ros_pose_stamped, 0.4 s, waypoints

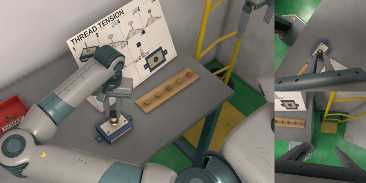R 439 -381 240, 0 0 -100, 0 -100 0, 128. L 502 182 103, 0 0 -100, 66 75 0, 24. Base. Camera -94 526 1097, 49 -37 -79, -59 -81 1
right_pose: {position: {x: 0.4385, y: -0.3805, z: 0.2402}, orientation: {x: -1.000, y: 0.001, z: 0.001, w: 0.000}}
right_gripper: {position: 0.1280}
left_pose: {position: {x: 0.5023, y: 0.1821, z: 0.1030}, orientation: {x: -0.355, y: -0.935, z: 0.000, w: 0.001}}
left_gripper: {position: 0.0242}
base: {forward: 0.0000, left: 0.0000, turn_left: 0.000}

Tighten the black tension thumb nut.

right_pose: {position: {x: 0.4386, y: -0.3806, z: 0.2402}, orientation: {x: -1.000, y: 0.001, z: 0.000, w: 0.000}}
left_pose: {position: {x: 0.5025, y: 0.1819, z: 0.1023}, orientation: {x: -0.481, y: -0.876, z: 0.000, w: 0.001}}
left_gripper: {position: 0.0362}
base: {forward: 0.0001, left: -0.0001, turn_left: 0.000}
